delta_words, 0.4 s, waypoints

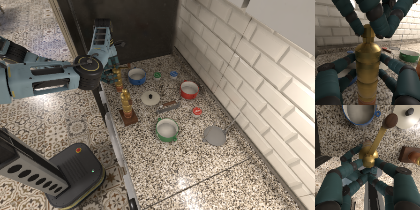R -220 607 730, 0 100 0, 55 0 -84, 17, tips 18 -15 130, 19 19 131, -19 5 129, -19 -5 130. L -208 680 739, 100 -1 0, 0 0 -100, 40, tips 18 28 130, 19 -28 130, -19 -28 131, -19 28 131. Base. Camera 813, 4 79 61, 100 -5 0

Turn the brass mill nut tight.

R left 3 away 5 cw 18 close 15t500524487i500463477m500468474r500533474 L down 5 away 1 tipaway 0 close 15t499476493i501539481m501540480r501461482
